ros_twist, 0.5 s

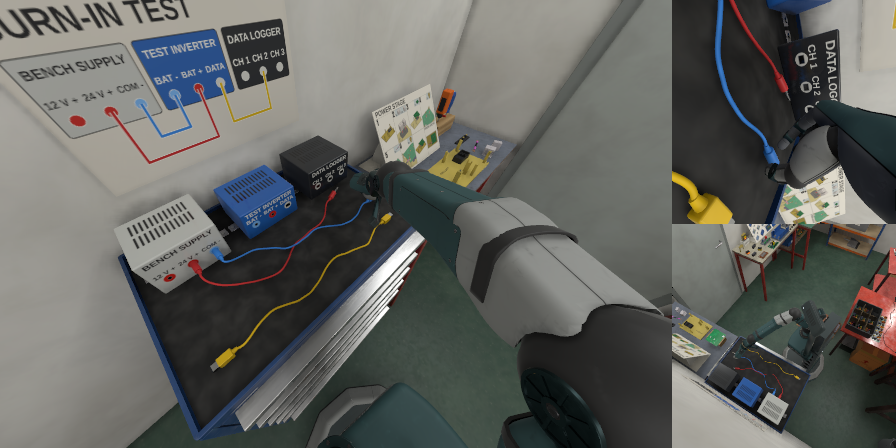R 352 584 983, 55 11 -83, -20 98 0, 14, tips 15 26 124, 15 67 125, 6 43 74. Base. Head 55 50. Camera -15 237 1440, 37 53 -77, 82 -57 0

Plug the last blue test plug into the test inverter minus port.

twist: {linear: {x: 0.002, y: 0.001, z: -0.016}, angular: {x: 0.00, y: 0.00, z: 0.00}}
gripper: {position: 0.008}
thumb: {thumb_x: -0.001, thumb_y: 0.009, thumb_z: 0.000}
index: {index_x: 0.000, index_y: -0.009, index_z: 0.000}
middle: {middle_x: 0.000, middle_y: 0.000, middle_z: 0.000}
cmd_vel: {linear: {x: 0.000, y: 0.000}, angular: {z: 0.000}}
head: {pan: 0.00, tilt: 0.00}
